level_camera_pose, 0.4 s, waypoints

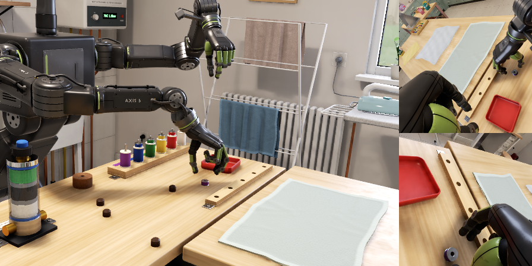R 45 430 1201, 0 100 0, 99 0 16, 43, tips 15 18 125, 24 75 125, 7 76 125, -10 40 66, -22 39 60. L 59 194 1419, 0 100 0, -50 0 87, 8, tips 15 -30 125, 16 -64 126, 6 -43 74, -10 -40 66, -21 -39 59. Base. Camera 476, 2 26 96, 100 -6 0
R511607550500600500599500516043t500500500i500500500m500500500r500500500l500500500 L515548605500600500450500587008t500500500i500500500m500500500r500500500l500500500 B500500500

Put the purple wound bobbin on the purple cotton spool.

R511611550500600500599500516031t500506500i500495500m500495500 Ll500500499
